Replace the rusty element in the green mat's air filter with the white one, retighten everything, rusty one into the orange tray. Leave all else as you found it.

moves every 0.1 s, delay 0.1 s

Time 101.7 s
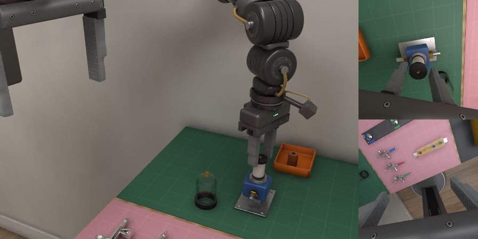C526 R470543344500600500440500420110e406449330 L547614422500600500434500425040e520521471

Re500501500 L500499500500434500500e500502499
Re500502500 L499500500500434500500e500497498
L499499499500435500500
L500499499500436500500e500501500
L500500500500435501500e500498498
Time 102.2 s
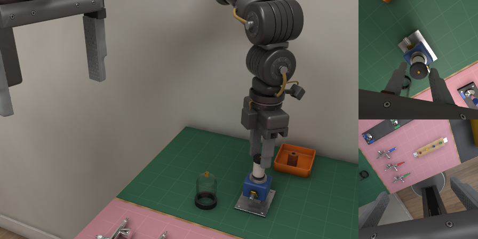C526 R470543344500600500440500420110e406449330 L547614422500600500539500408040e520522471

L500500500500435501500
L500499500500434500500e500498500
L500500500500434500500
L500500500500435500500e500501501
L500500500500435500500e500498499
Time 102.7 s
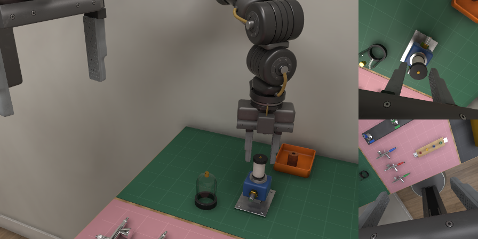C526 R470543344500600500440500420110e406449330 L548614422500600500600500495040e520522471

L499500500500435500500
Re501500500 L499499500500448500500e500499500
L500500501500472501500
L500499500500491500500
hold
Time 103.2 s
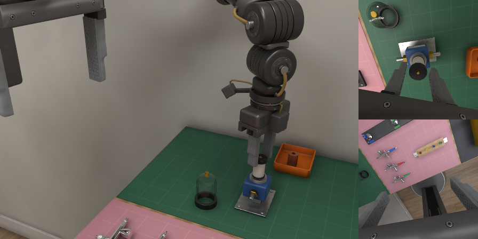C526 R470543344500600500440500420110e406449330 L548614422500600500573500569040e520522471

L499500500500500500500
L500500500500500500477
hold
hold
hold
hold
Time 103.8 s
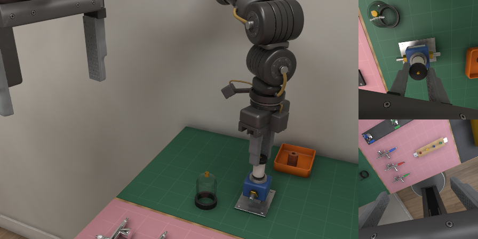C526 R470543344500600500440500420110e406449330 L547614422500600500572500569030e520522471

hold
L500500500500504500500
L500500500500525500500
L500500500500548500500
L500500500500562500500
L500500500500565500500e500491497
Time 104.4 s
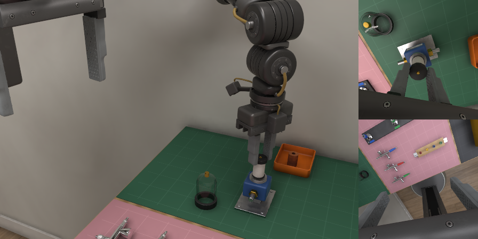C526 R470543344500600500440500420110e406449330 L548614422500600500590500543030e520522471

L500500499500565500500
L499500499500565500500
L499500500500565500500e500490498
L499500500500565500500
L499500500500565500500
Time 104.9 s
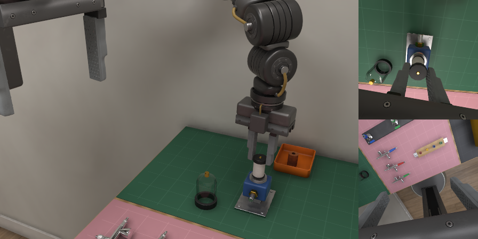C526 R471543344500600500440500420110e406450331 L548614422500600500578500438030e520518469

L499500500500565500500e500498501
L498500500500566499500
L498500500500566500500e500503503
L498500500500566500500
L498500500500565500500
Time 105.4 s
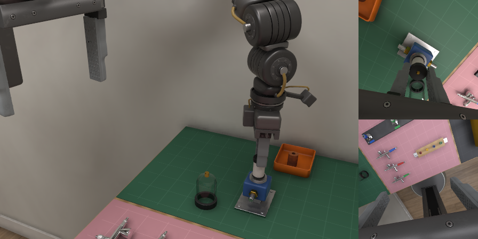C526 R471543344500600500440500420110e406449330 L548614422500600500477500403030e520516469

L498500501500565500500e500502500
L499500501500565500500
L499500501500565500500
L499500501500565500500e500501499
L499500501500565500500
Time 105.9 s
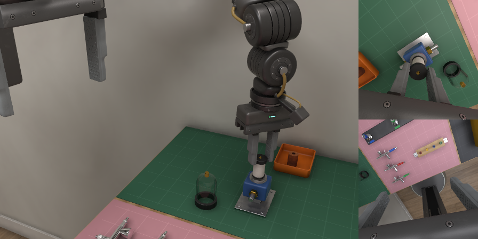C526 R470543344500600500440500420110e406449330 L548614422500600500402500478030e520516469

L499500501500565500500e500503502
L499500501500565500500
L500500501500561500500
L500500501500541500500
hold
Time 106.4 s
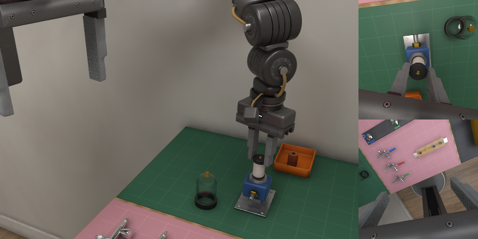C526 R470543344500600500440500420110e406449330 L547614422499600500436500577030e521516468

hold
hold
L500500501500500499510
hold
hold
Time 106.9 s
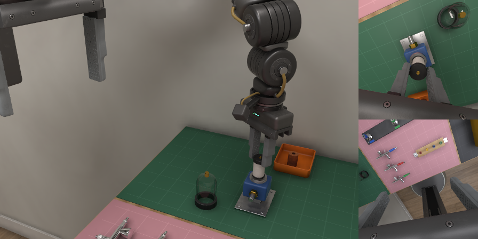C526 R470543344500600500440500420110e406449330 L547614422500600500449500586030e521515468

hold
L500500500500496500500
L500500499500475500500
L500500499500452500500
L500500500500439500500
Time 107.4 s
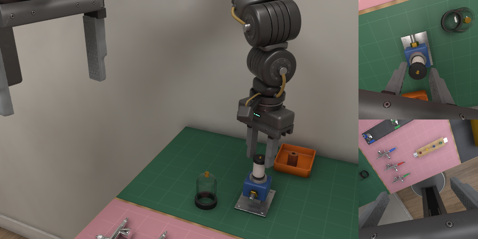C526 R470543344500600500440500420110e406449330 L547614422500600500432500573040e520516468

L500500501500436500500
L500499500499436500500e499506502
L500499499500435500500
L499499499500435500500
L499499500500435500500
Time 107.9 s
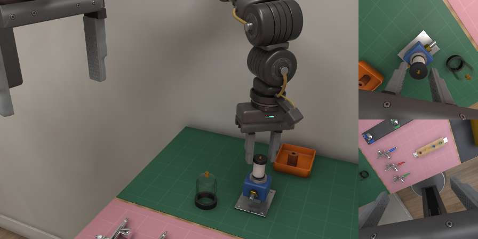C526 R470543344500600500440500420110e406450330 L548614422500600500404500472040e520520470

L500501501500436500500
L500500500500435500500e500506502
L500500500500435500500e500499500
L500499499500435500500
L500500499500436500500e500501500
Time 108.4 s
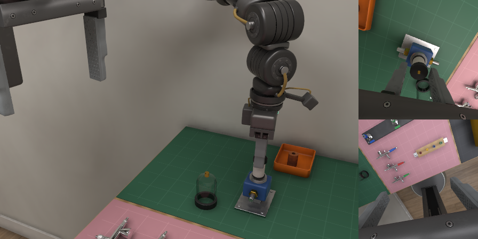C526 R471543344500600500440500420110e406450330 L548614422500600500482500402040e520523471

L499500500500435500500e500497500
L499500500500435500500
L500499500500439500500
L500500500500460500500
hold
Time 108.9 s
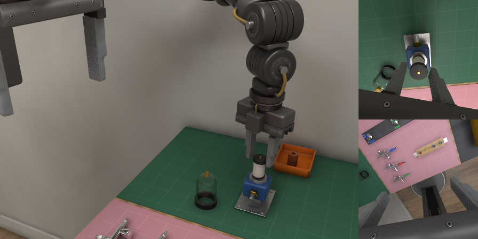C526 R470543344500600500440500420110e406449330 L548614422500600500577500436040e520523471

L500500499500497500500
hold
hold
L499500500500500500477
hold
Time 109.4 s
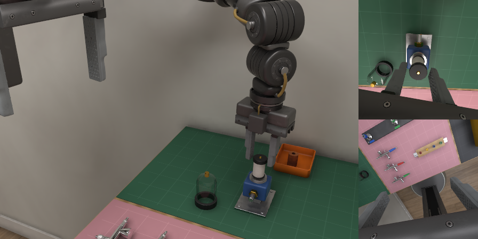C526 R470543344500600500440500420110e406449330 L548614422500600500582500442040e520524471

hold
hold
L499499500500513500500e500495499
L499499500500535500500
L499499500500553500500
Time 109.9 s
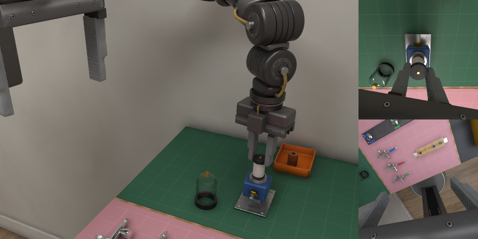C526 R471543344500600500440500420110e406449330 L548614422500600500574500433028e520523471

L499499500500560500500
L499499500500562500500e500492496
L499499500500562500500
L499500500500561500500
L499500500500561500500
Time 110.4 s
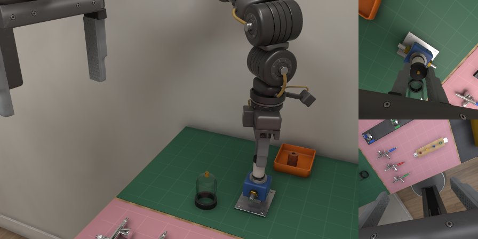C526 R471543344500600500440500420110e406450331 L548614422500600500481500402028e520520470

L499500500500561500500e500489497
L499500500500562500500
L499500500500561500500
L499500500500562500500e500499502
L499500500500562500500
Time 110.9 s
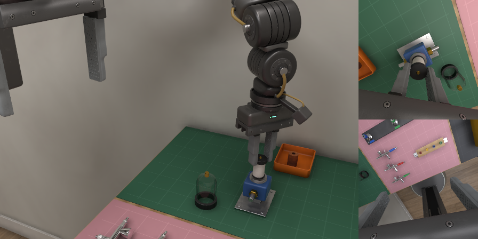C526 R471543344500600500440500420110e406450331 L548614422500600500406500467028e520516468

L499500500500562500500e500502503
L499500500500561500500
L499500500500561500500
L499500500500549500500
L499500500500526500500
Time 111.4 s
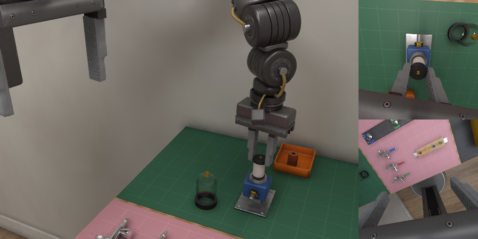C526 R470543344500600500440500420110e406450330 L548614422500600500424500565028e520515468

L499500500500509500500
L499500500500503500500
hold
L499500501500502500538
hold
hold
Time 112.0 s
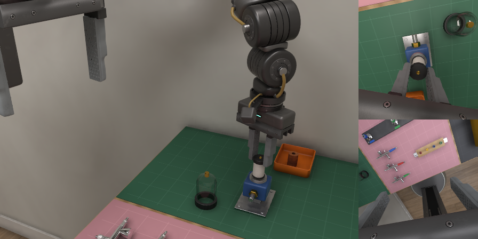C526 R471543344500600500440500420110e406450330 L548614422500600500433500574028e520515468

L500499500
hold
hold
hold
L500493500500494500500
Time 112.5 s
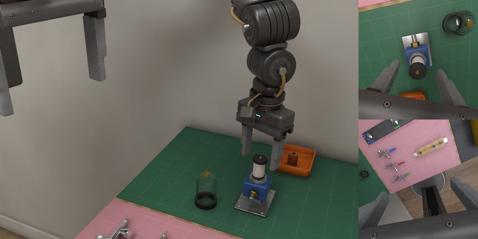C526 R470543344500600500440500420110e406450330 L547614422500600500434500575066e520515468

L500487500500486500500
L499481500500470500500
L497480500500455500500
L493483500500446500500
L489488499500442500500
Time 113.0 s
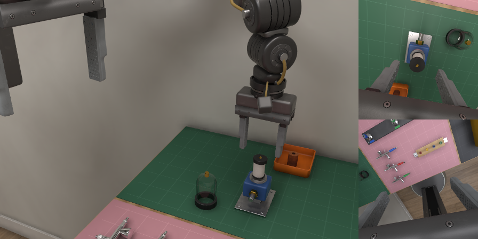C526 R470543344500600500440500420110e406450330 L547607422500600500407500537066e520513470

L483495499500441501500
L477500498500440501500e499505506
L470503497500440500500e498503507
L464504497500440500500
L461505497500440501500e499501505
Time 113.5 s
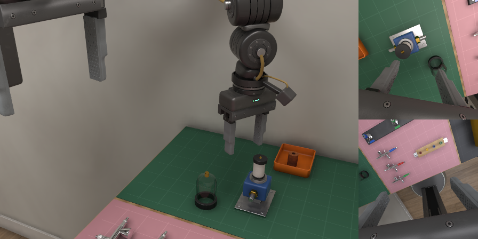C526 R471543344500600500440500420110e406449330 L536606421500600500420500440066e519515474

L463504497500440501500e500499501
L468507498500441501500e500501499
L475510499500442501500e500507498
L485510498500444500500
L491513499500448500500
